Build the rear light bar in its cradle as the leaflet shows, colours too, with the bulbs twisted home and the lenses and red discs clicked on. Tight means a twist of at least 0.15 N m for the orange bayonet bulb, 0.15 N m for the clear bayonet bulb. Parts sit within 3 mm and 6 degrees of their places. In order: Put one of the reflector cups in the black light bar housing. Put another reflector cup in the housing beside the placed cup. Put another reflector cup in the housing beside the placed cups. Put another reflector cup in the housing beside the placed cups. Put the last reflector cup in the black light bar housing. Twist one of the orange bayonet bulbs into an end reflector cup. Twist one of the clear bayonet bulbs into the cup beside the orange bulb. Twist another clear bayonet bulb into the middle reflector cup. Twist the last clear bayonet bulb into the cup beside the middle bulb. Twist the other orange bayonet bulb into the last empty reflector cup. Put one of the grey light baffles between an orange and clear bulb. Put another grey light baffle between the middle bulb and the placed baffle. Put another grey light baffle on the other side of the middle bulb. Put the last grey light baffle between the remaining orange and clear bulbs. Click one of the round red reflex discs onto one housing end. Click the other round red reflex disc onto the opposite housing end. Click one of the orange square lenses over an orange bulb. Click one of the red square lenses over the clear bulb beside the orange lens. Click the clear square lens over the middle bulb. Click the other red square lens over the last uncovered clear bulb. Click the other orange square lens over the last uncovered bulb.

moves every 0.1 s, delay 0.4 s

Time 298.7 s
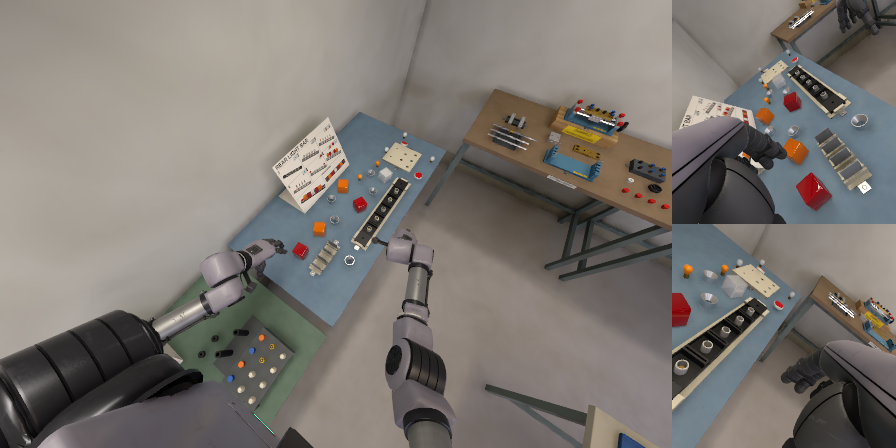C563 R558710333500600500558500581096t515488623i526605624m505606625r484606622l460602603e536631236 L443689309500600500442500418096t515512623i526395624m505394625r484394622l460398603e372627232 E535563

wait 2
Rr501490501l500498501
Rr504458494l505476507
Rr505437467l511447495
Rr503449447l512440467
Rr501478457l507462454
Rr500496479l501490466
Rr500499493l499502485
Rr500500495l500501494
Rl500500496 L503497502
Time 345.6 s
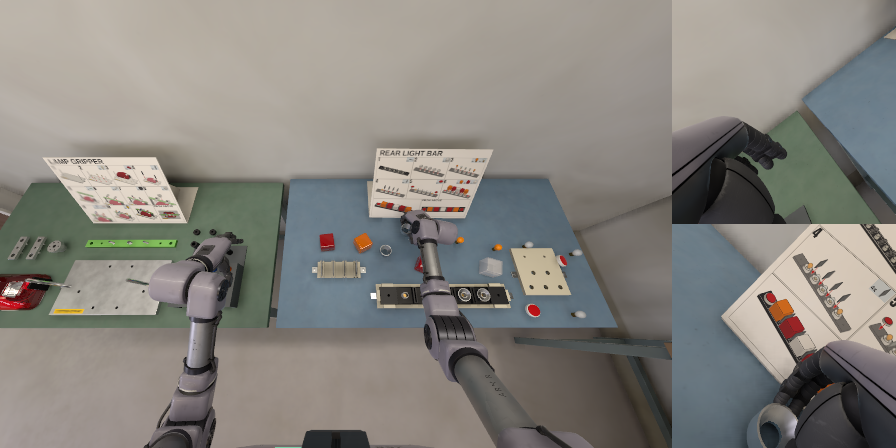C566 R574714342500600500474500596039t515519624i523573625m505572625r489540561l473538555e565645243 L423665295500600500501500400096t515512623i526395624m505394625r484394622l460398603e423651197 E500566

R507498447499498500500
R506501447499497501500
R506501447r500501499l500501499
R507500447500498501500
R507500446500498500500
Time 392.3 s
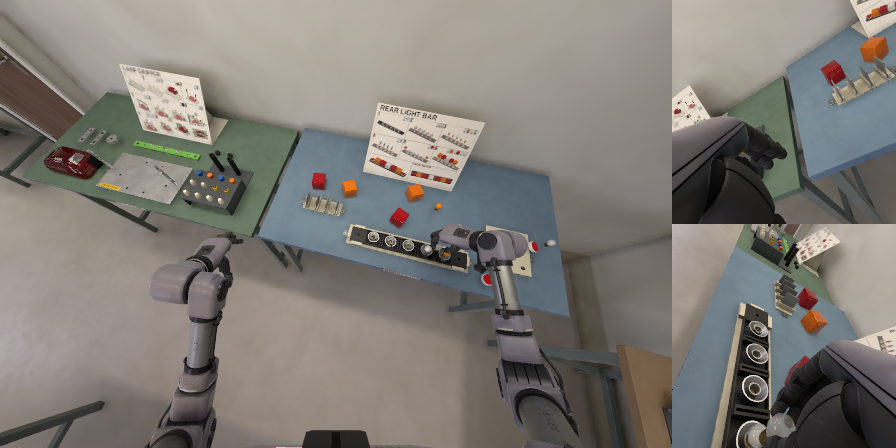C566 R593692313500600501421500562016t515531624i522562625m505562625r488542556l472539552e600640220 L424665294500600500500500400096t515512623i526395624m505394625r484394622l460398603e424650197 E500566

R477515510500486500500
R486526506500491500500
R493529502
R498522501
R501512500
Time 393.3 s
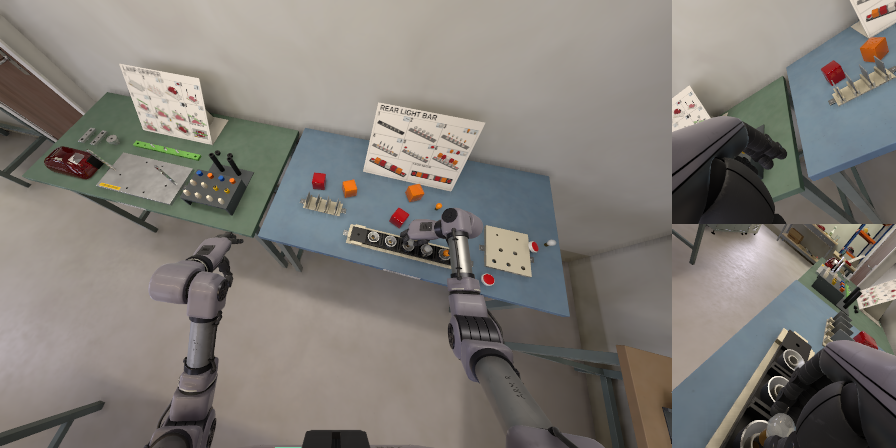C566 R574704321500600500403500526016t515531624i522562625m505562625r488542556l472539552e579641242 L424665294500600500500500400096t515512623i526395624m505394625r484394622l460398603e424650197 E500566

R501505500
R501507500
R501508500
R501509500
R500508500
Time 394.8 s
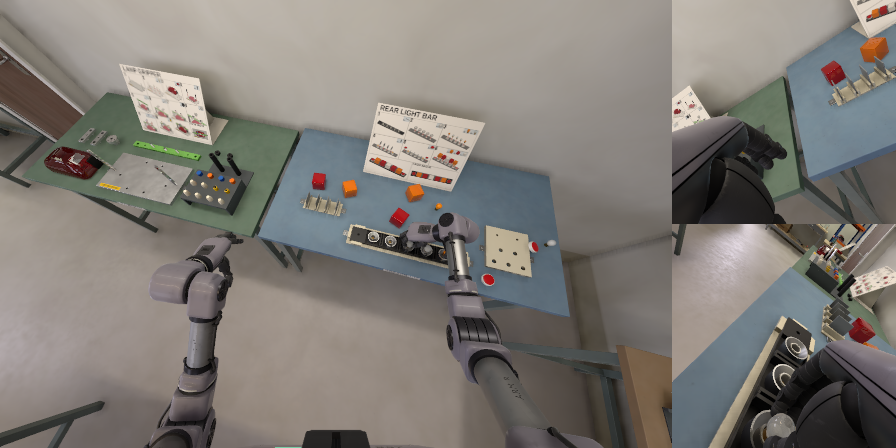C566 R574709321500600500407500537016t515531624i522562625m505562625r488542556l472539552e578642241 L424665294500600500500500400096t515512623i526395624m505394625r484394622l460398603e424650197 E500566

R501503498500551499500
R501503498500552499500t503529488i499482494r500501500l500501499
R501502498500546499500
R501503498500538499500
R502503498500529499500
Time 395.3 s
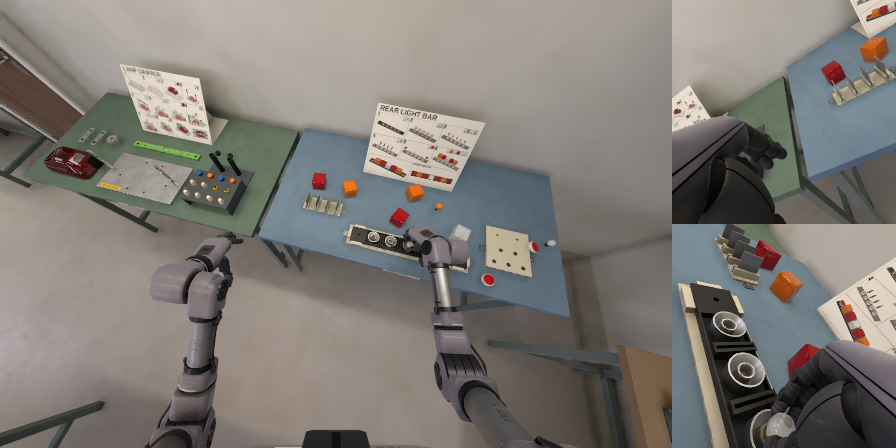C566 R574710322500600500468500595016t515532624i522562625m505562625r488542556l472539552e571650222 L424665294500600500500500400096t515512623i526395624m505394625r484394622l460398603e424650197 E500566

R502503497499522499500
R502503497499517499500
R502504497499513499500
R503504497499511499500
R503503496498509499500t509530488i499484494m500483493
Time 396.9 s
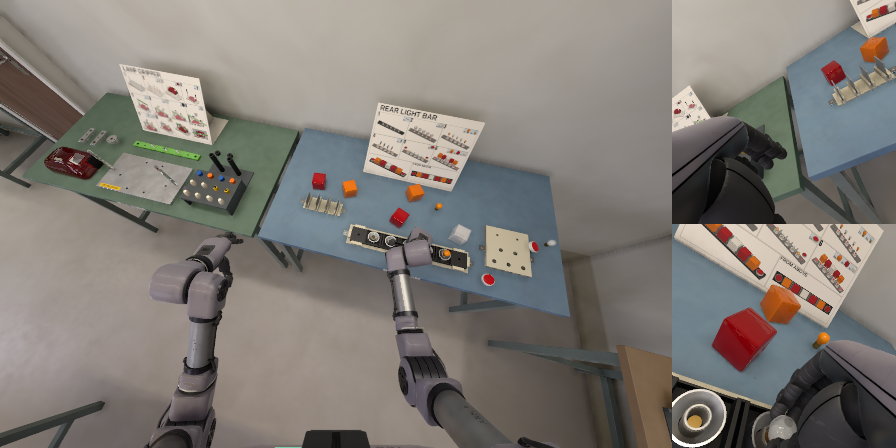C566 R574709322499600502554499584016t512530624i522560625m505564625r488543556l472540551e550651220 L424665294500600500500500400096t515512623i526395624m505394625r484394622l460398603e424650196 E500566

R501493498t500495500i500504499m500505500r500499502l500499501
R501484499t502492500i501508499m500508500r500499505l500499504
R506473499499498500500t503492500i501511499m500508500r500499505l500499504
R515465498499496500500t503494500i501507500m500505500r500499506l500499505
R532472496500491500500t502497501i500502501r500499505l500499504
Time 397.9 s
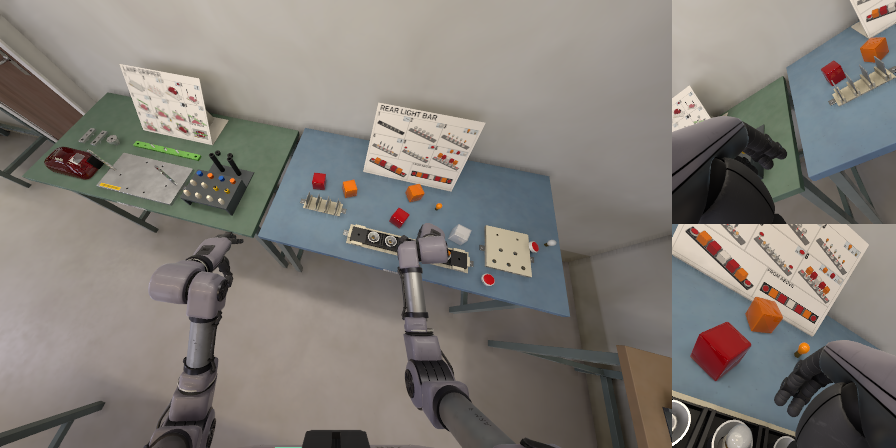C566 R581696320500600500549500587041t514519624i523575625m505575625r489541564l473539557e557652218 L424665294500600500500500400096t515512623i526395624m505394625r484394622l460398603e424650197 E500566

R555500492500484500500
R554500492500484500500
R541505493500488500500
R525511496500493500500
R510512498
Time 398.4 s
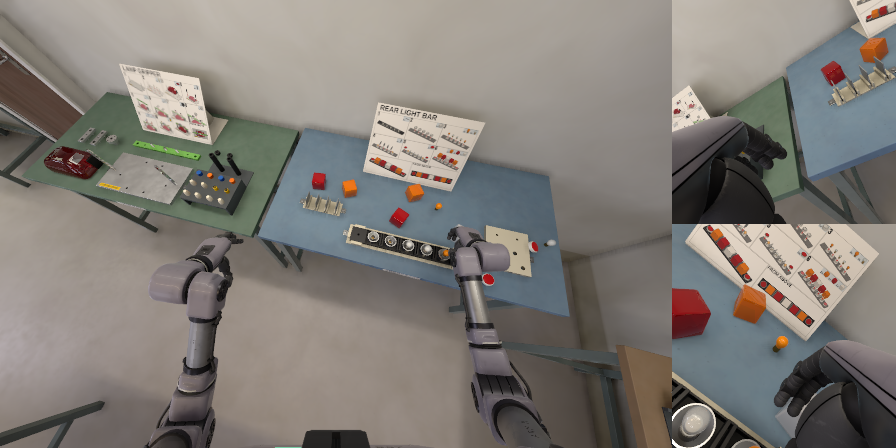C566 R611696316500600499520501598041t514519625i523574625m505575625r489540566l473538560e592645212 L424665294500600500500500400096t515512623i526395624m505394625r484394622l460398603e424650196 E500566

hold
R500500500500500500500
hold
hold
B503497498
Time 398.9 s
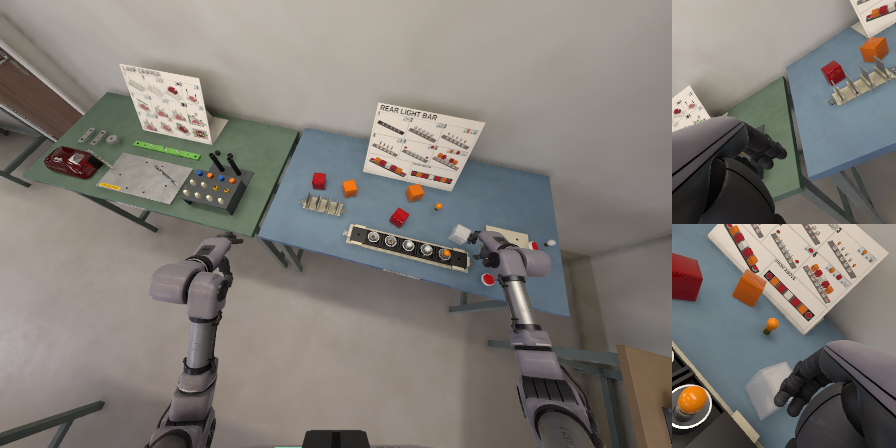C566 R629699313501600499501501600041t514519625i523574625m505575625r489540566l473538560e607637213 L424665294500600500500500400096t515512623i526395624m505394625r484394622l460398603e424650197 E500566

B509491494
B516482489
R502499502 B524474483
B531466478
B536460475
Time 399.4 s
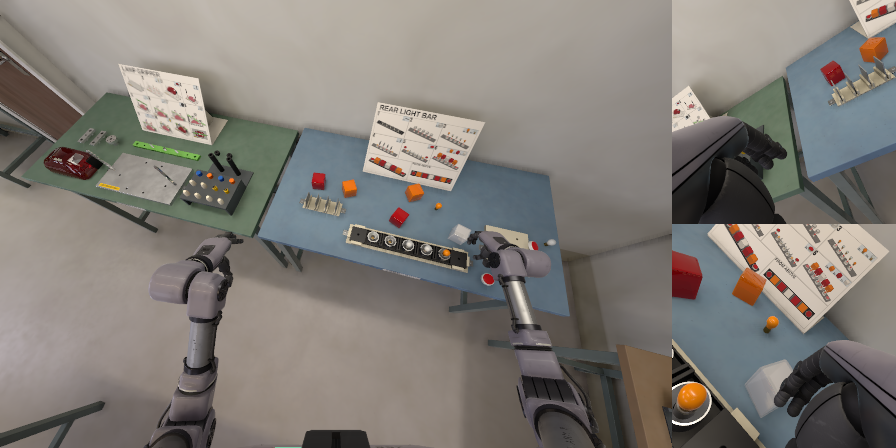C566 R630699313501600499502501600041t514519625i523574625m505575625r489540566l473538560e607637213 L424665295500600500500500400096t515512623i526395624m505394625r484394622l460398603e424650197 E500566

B541454472
B544452470
B545451469
B545450468
B543452469
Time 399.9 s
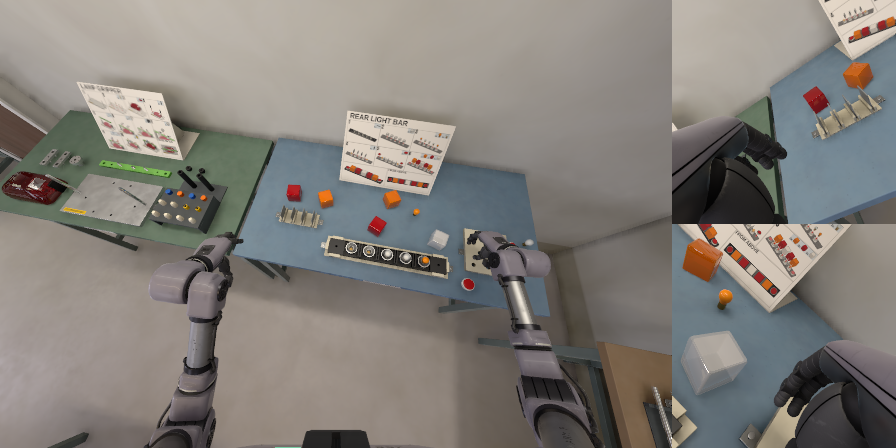C565 R632699317501600499502501600041t514519625i523574625m505575625r489540566l473538560e607636216 L427664301500600500499500400096t515512623i526395624m505394625r484394622l460398603e424650200 E500566

B541454470
B536460474
B532465478
B526472483
B519480487
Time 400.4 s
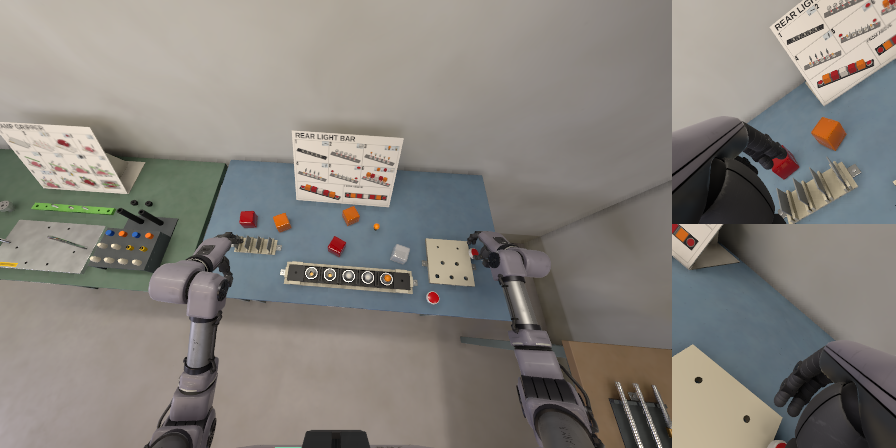C566 R632698316501600499502501600041t514519625i523574625m505575625r489540566l473538560e606636215 L426664300500600500499500400096t515512623i526395624m505394625r484394622l460398603e423649199 E500566

B510489492
hold
hold
hold
hold
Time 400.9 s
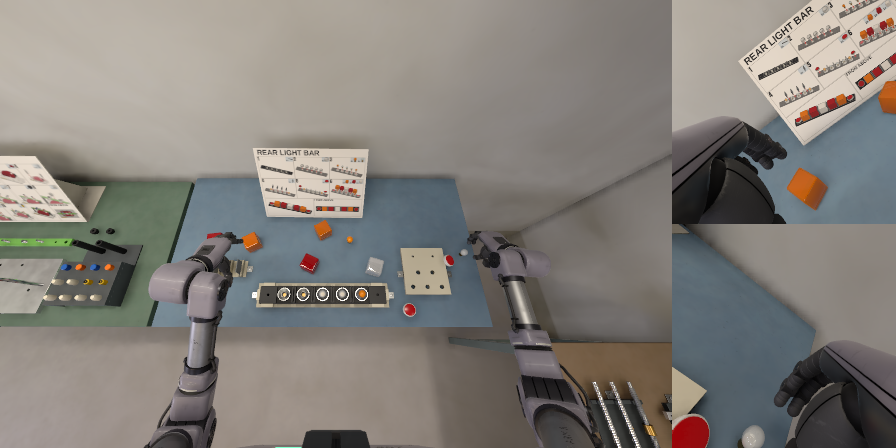C566 R629700314501600499502501600041t514519625i523574625m505575625r489540566l473538560e605638213 L424666297500600500499500400096t515512623i526395624m505394625r484394622l460398603e422651198 E500566

hold
hold
R498508503t501502500m500499500
R497517505501499500500t501505500i500496500m500496500
R497525506
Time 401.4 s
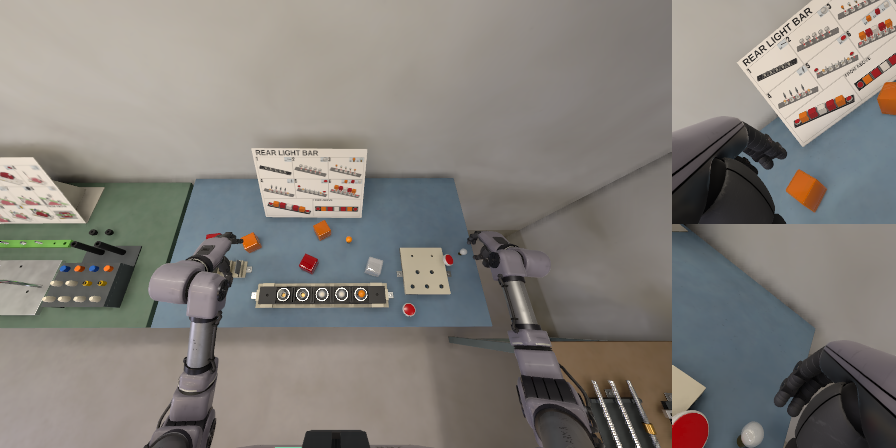C566 R628700313501600499502501600041t514519625i523574625m505575625r489540566l473538560e605638213 L423666296500600500500500400096t515512623i526395624m505394625r484394622l460398603e422651198 E500566

R498529504501499501500t500503499i500499500m500499500
R498525503t500511498i500496499m500496499r500500498l500500498
R499517501t500501500i500500501m500500501r500499500l500499500
R500509500t500506499i500497500m500497499r500500499l500500499
Rt500495501i500500501m500500501r500500501l500500501
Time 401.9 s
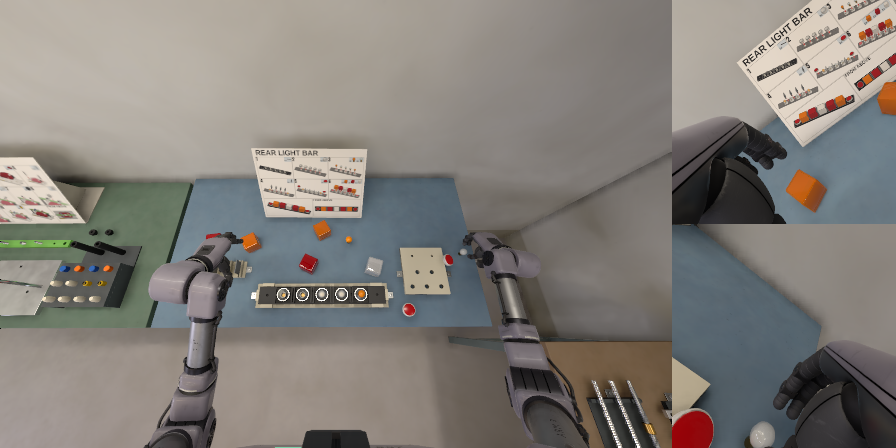C566 R627708315500600500501500600033t515523625i523571625m505571625r489540566l473538560e601640217 L423666296500600500500500400096t515512623i526395624m505394625r484394622l460398603e422651198 E500566

hold
Ri500501500
Rt500501500i500497500m500498500
Rt500505500i499493500m500495500
Ri499494500m500494500
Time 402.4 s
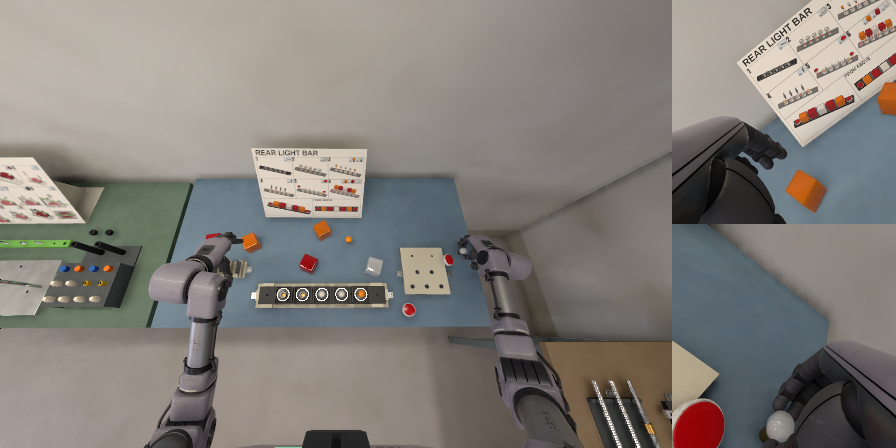C566 R627715316499600500501500600027t515527624i522569626m505569625r489540566l473537559e598641221 L423666296500600500500500400096t515512623i526395624m505394625r484394622l460398603e422651198 E500566

Rt500504500i499493500m500494500
Rt500504500i499493500m500494500
Rt500500499i500498500m500499500
Rt501513496i500494497m500495497r500500499l500500499
Rt502525491i499489495m500490494r500500497l500500497
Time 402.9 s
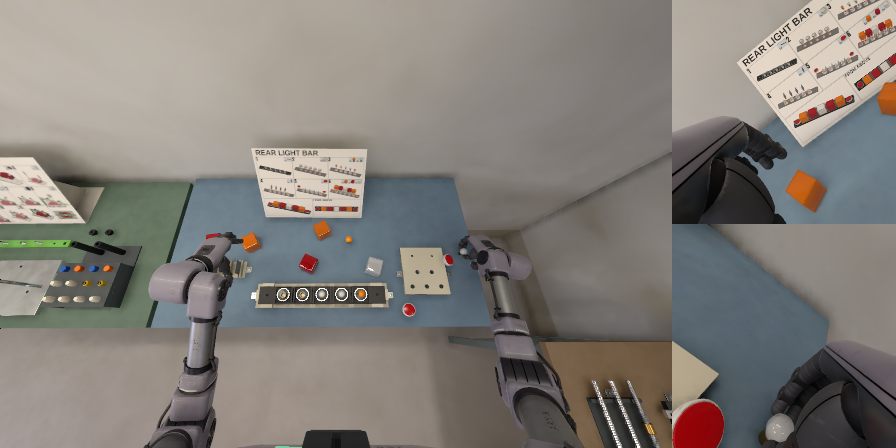C566 R627714316500600500501500600021t515528624i522564626m505564626r489540566l473537559e598641221 L423666296500600500500500400096t515512623i526395624m505394625r484394622l460398603e422651198 E500566

R500499500t504533487i499484494m500485493
R500492500i499484494r500500497l500500497
R500481500i499483494r500500497l500500498
R500467499m500485493l500500498
R497459496500498500500r500500497l500500498
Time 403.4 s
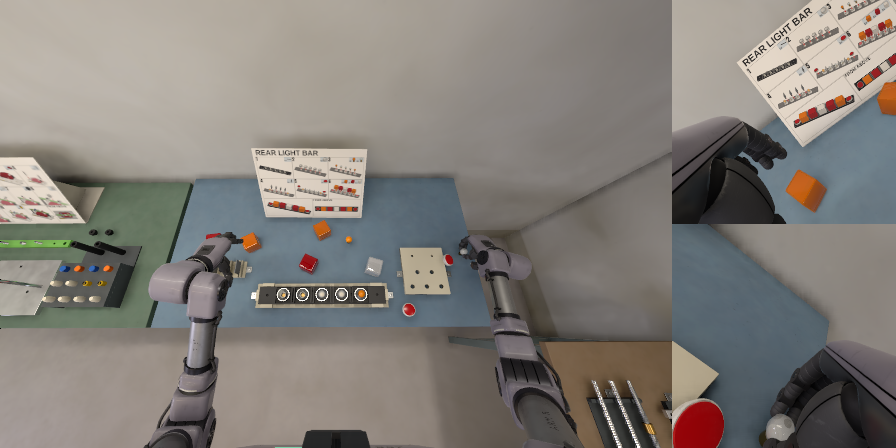C566 R627714316500600500501500600017t515530624i522562625m505562625r489540564l473537557e598641221 L423666296500600500500500400096t515512623i526395624m505394625r484394622l460398603e422651198 E500566

R488466483500493500500
R478480469499489500500r500501497l500501498
R471493459499486500500
R471499460500486500500
R478501470500489501500t504530488r500501498l500501499
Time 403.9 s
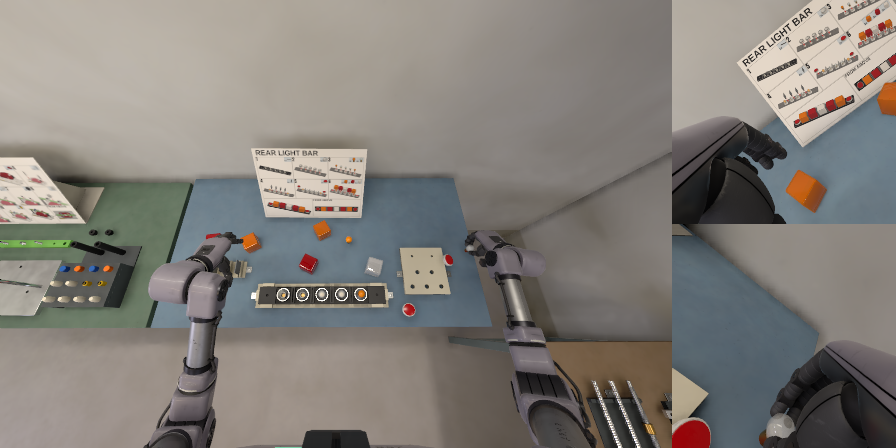C566 R626700315500600501498499600016t515531624i522562626m505562625r489540560l473537554e603639215 L423666296500600500500500400096t515512623i526395624m505394625r484394622l460398603e422651198 E500566

R485501479500492501500
R492500489500495501500
Rr500501499l500501499
hold
hold
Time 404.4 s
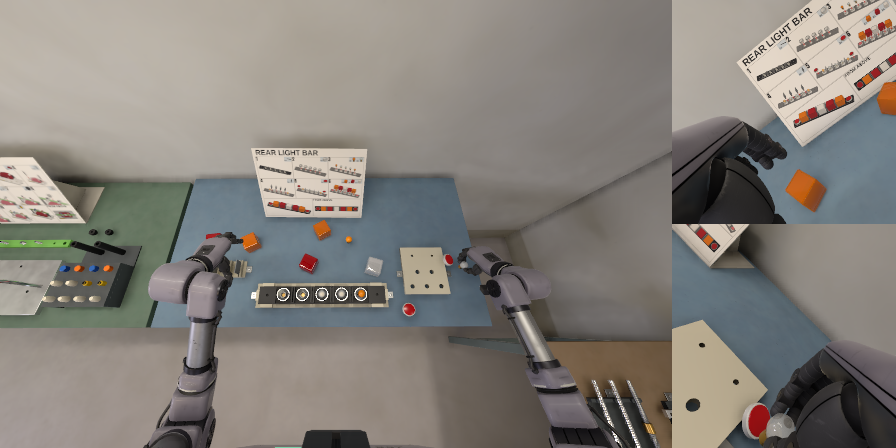C566 R613697297501600500477500597016t515531624i522562626m505562625r488542557l473539552e611633195 L422666296500600500500500400096t515512623i526395624m505394625r484394622l460398603e422651198 E500566

B499503502
B498510509
B495521519
B493532530
B490542538
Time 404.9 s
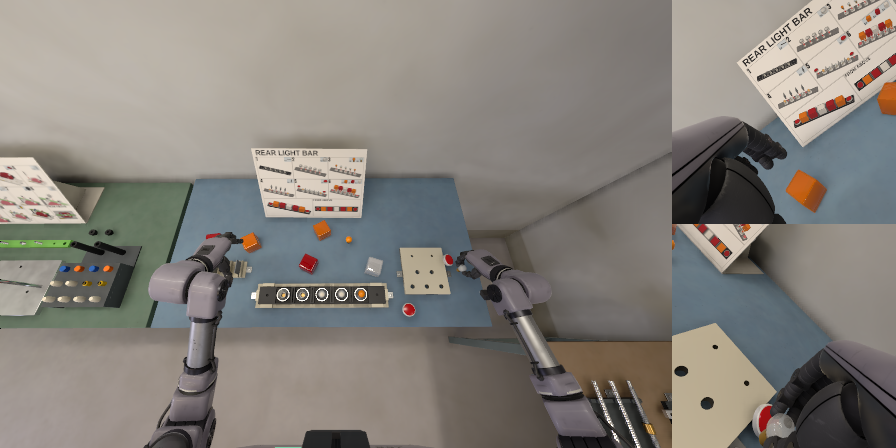C566 R612697295501600500474500597016t515531624i522562626m505562625r488543555l472540551e613631193 L422666296500600500500500400096t515512623i526395624m505394625r484394622l460398603e422651198 E500566

B488550546
B486557553
B485561557
B484564559
B483567562
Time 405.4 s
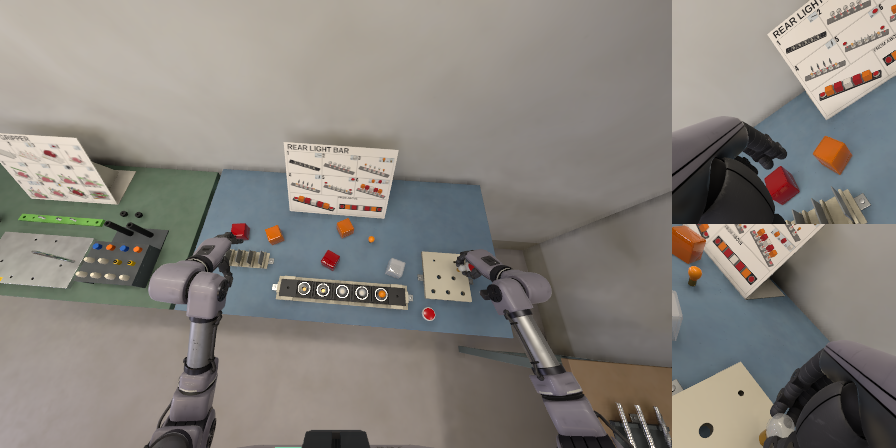C566 R608694296501600500473500596016t515531624i522562626m505562625r488543555l472540551e613629193 L418664294500600500501500400096t515512623i526395624m505394625r484394622l460398603e422649198 E500566

B483566562
B483563560
B484559555
B487552548
B489545542
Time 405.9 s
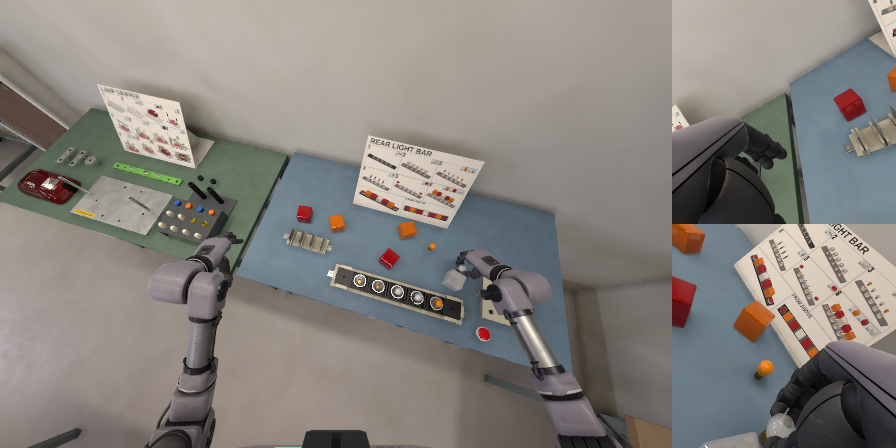C566 R606696299501600500471500596016t515531624i522562626m505562625r488543555l472540551e614630195 L417665294500600500503500400096t515512623i526395624m505394625r484394622l460398603e423650198 E500566

B491536534
B494525524
B497515514
hold
hold
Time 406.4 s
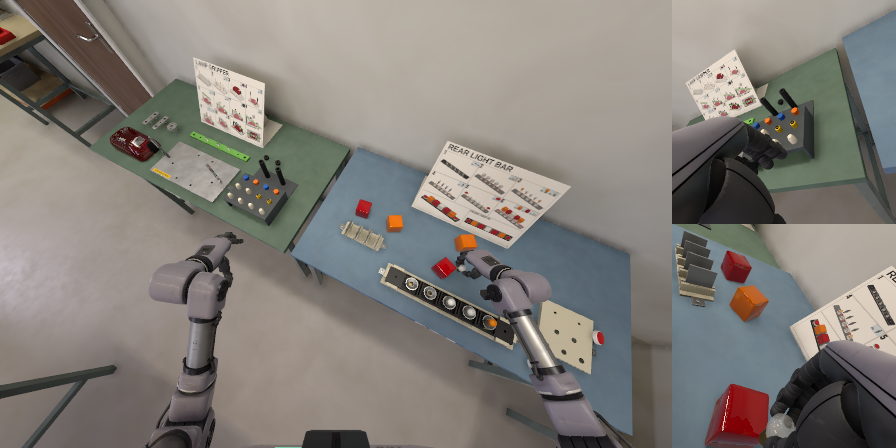C566 R602699296501600500472500596016t515531624i522562626m505562625r488543555l472540551e607633193 L413667294500600500502500400096t515512623i526395624m505394625r484394622l460398603e416653197 E500566

hold
hold
hold
R495500492500497500500
R488500483500494500500
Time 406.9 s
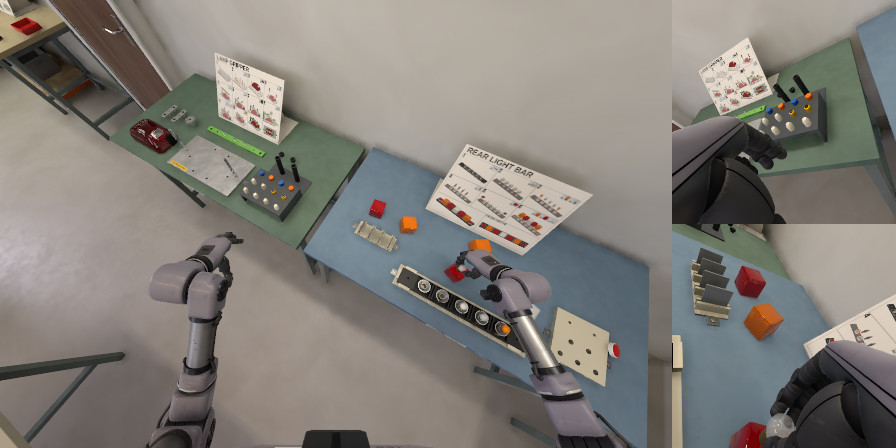C566 R610694297501600500473500596016t515531624i522562626m505562625r488543555l472540551e612628194 L421663295500600500501500400096t515512623i526395624m505394625r484394622l460398603e421648197 E500566

R480500470500490500500
R474502462500487500500
R473508460500487500500
R475515464500488501500
R484520478500492501500
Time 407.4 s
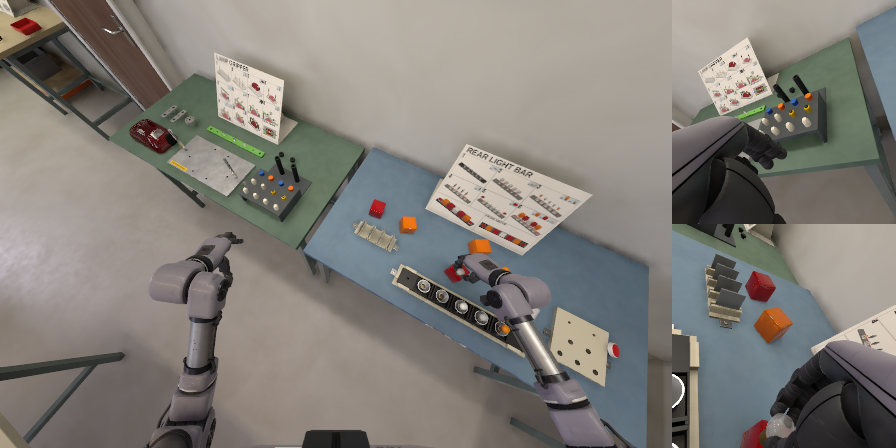C566 R606694292501600500467500594016t515531624i522562626m505562625r488543555l472540551e613627192 L420663295500600500501500400096t515512623i526395624m505394625r484394622l460398603e421649197 E500566

R494520491
R498513499
hold
hold
R501500500499500500500
